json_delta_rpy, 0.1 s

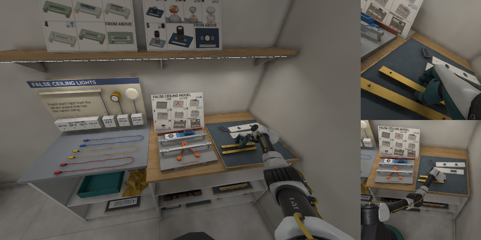R 517 -602 827, 7 20 -98, 99 -17 3, 14, tips 15 33 125, 22 61 125, 3 61 123, -10 40 66, -21 39 60. Base. Camera 92 -33 1469, 77 -25 -59, -30 -95 1

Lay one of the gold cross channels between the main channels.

{"arm": {"position": {"x": 0.1, "y": -0.1, "z": 6.2}, "grip": 0.00}}
